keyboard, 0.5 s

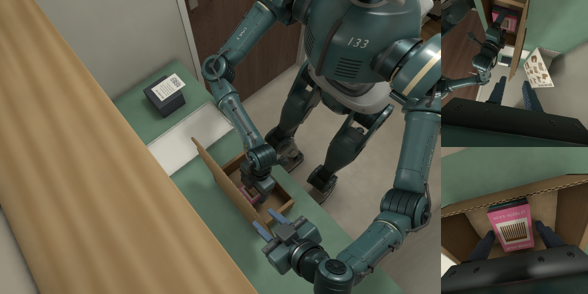R 2 1007 330, -14 98 -11, 60 0 -80, 86. L 26 730 164, -50 57 65, -79 -1 -61, 35. Base. Camera 1060, -9 90 44, 99 10 0

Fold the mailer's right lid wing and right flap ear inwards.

R> a10 r68 w22 k4 l3 x26 L> a30 f32 w42
